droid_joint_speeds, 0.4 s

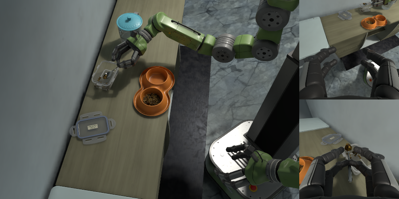R joints 57 -8 58 55 89 -85 45, 554 -534 97, 94 12 -32, 15 -99 6, 22, tips 18 -19 146, 18 19 147, -18 6 143, -18 -7 142. L joints 10 4 73 59 114 -151 103, 560 101 227, 25 -68 -69, -94 -34 -1, 64, tips 18 40 147, 18 -40 147, -18 -40 146, -18 40 146. Torso joints 691. Camera 969 273 1128, -33 -46 -82, -81 59 0

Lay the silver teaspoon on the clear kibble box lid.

[0.08, -0.21, 0.15, 0.09, 0.45, -0.64, 0.08, 0.83, 0.000, 0.000, 0.000, 0.000, 0.000, 0.000, 0.000, 0.000, 0.000, 0.000, 0.000, 0.000, 0.00, 0.00, 0.00, 0.00, 0.00, 0.00, 0.00, 0.49, 0.000, 0.000, 0.000, 0.000, 0.000, 0.000, 0.000, 0.000, 0.000, 0.000, 0.000, 0.000, 0.000]
